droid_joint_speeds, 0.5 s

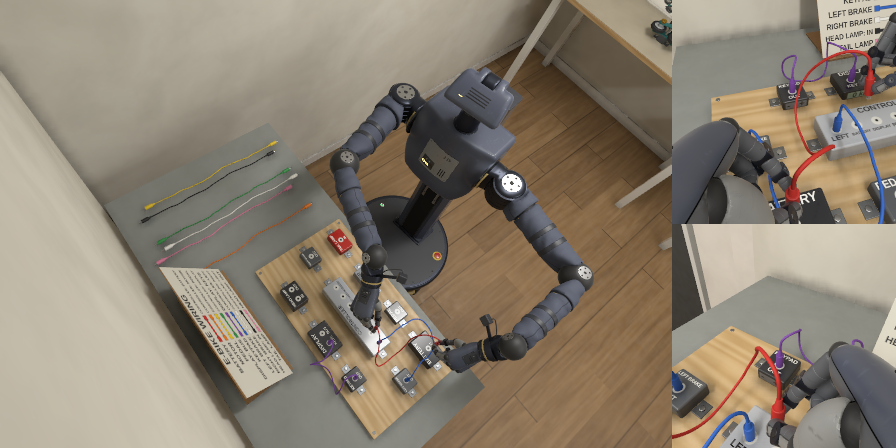R joints 90 -5 -93 60 65 -42 81, 637 233 135, -5 56 -83, 99 14 4, 0, tips 16 42 122, 15 63 128, 7 45 63, -10 43 56, -21 38 54. L joints 82 81 -82 88 119 -54 5, 540 404 134, -9 -54 -83, -100 8 6, 0, tips 14 -37 122, 18 -58 124, 6 -45 63, -10 -42 56, -21 -38 54. Torso joints 642. Base. Camera 1057 255 1448, -38 -23 -89, -71 69 12

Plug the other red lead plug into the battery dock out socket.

[-0.12, 0.00, -0.04, -0.01, -0.13, 0.10, 0.04, 1.00, 0.000, 0.000, 0.000, 0.000, 0.000, 0.000, 0.000, 0.000, 0.000, 0.000, 0.000, 0.000, 0.000, 0.000, 0.000, -0.17, -0.01, 0.00, -0.02, 0.05, 0.14, -0.07, 1.00, 0.000, 0.000, 0.000, 0.000, 0.000, 0.000, 0.000, 0.000, 0.000, 0.000, 0.000, 0.000, 0.000, 0.000, 0.000, 0.000, 0.000, 0.000, 0.000]
